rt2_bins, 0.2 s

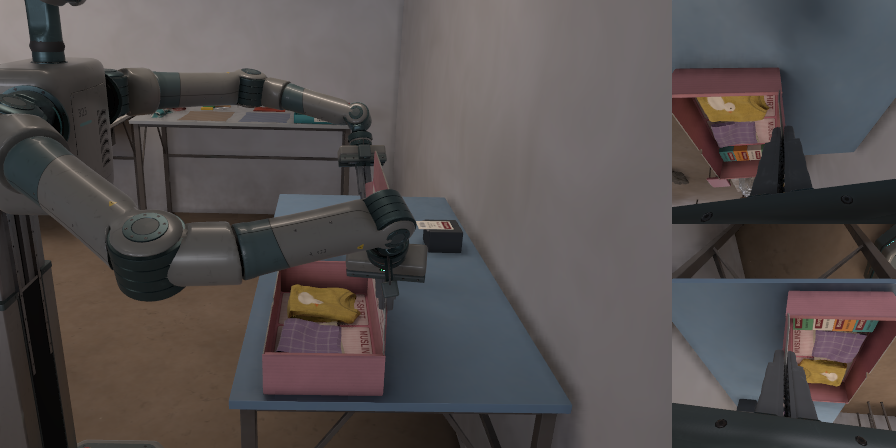R 739 -283 244, 9 56 -82, -99 16 0, 3. L 738 287 243, 10 -56 -82, 99 16 0, 3. Base. Camera 620 -1260 752, 2 94 -34, 100 -1 3

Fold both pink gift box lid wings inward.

0 123 129 128 128 127 106 247 123 126 128 128 127 149 247 128 128 128
